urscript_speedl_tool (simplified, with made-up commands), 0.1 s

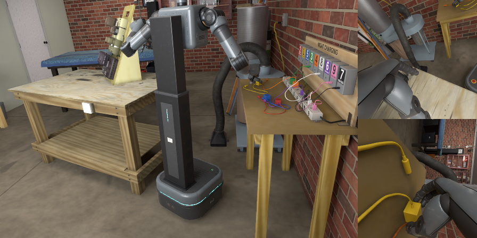R 565 551 1917, 68 64 36, -46 0 89, 44, tips 17 17 123, 26 77 125, 6 77 125, -13 40 67. L -276 297 2171, -11 98 -18, -87 -18 -46, 71, tips 17 13 122, 29 -104 124, 6 -44 75, -13 -40 67. Base. Camera 1438, -3 39 92, 100 8 0

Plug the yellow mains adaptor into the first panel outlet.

right: speedl(in_tool([0.000, 0.000, 0.000, 0.00, 0.00, 0.00]), a=5)
right: rq_move(138)
right: set_thumb([0.000, 0.000, 0.000])
right: set_index([0.000, 0.000, 0.000])
right: set_middle([0.000, 0.000, 0.000])
right: set_ring([0.000, 0.000, 0.000])
left: speedl(in_tool([0.000, 0.000, 0.000, 0.00, 0.00, 0.00]), a=5)
left: rq_move(68)
left: set_thumb([0.000, 0.000, 0.000])
left: set_index([0.000, 0.000, 0.000])
left: set_middle([0.000, 0.000, 0.000])
left: set_ring([0.000, 0.000, 0.000])
set_base([0.000, 0.000, 0.00])
